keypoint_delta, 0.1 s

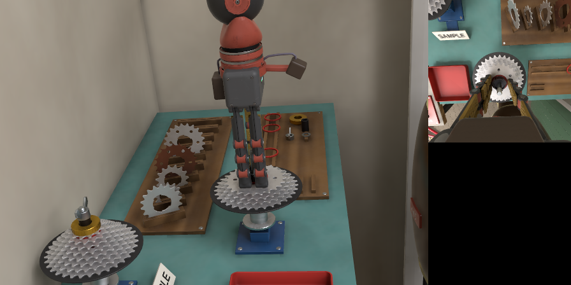R 12 446 827, 1 100 0, 14 0 99, 40. Base. Camera 577, -5 43 90, 99 12 0

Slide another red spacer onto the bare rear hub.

R500500500497501485501500515
